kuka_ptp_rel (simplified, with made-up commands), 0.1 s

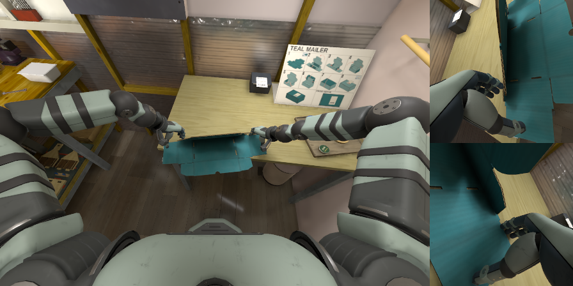R joints 107 32 22 96 -1 10 -58, 543 -207 872, 1 1 -100, 88 47 1, 81, tips 13 -8 103, 18 86 105, 3 85 105, -10 86 102. L joints 111 45 61 111 49 0 -67, 469 168 981, -17 14 -98, -72 65 22, 63, tips 12 -2 104, 17 -77 105, 3 -78 105, -10 -78 102. Torso joints 806. Base. Head 0 58. Camera 120 2 1525, 53 0 -85, 0 -100 0

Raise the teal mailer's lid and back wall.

R: PTP_REL {A1 0.03, A2 0.00, A3 0.00, A4 0.06, A5 0.02, A6 0.04, A7 0.00}
R: GRIP(66.5)
R: SET_thumb({thumb_x -1.6, thumb_y 1.1, thumb_z 0.1})
L: PTP_REL {A1 0.02, A2 0.05, A3 0.00, A4 0.04, A5 0.00, A6 0.01, A7 -0.01}
L: GRIP(63.3)
